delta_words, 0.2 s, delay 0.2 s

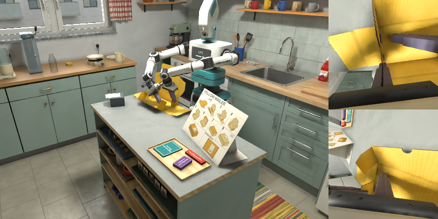R -21 791 1741, 44 74 -51, -51 67 54, 0. L 77 754 1756, 30 92 27, -66 0 75, 2. Base. Camera 808, 0 43 90, 100 0 0

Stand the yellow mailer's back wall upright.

R right 3 down 8 away 4 tipright 2 L left 5 down 8 near 4 tipaway 2 tipright 3 close 2 B500500500
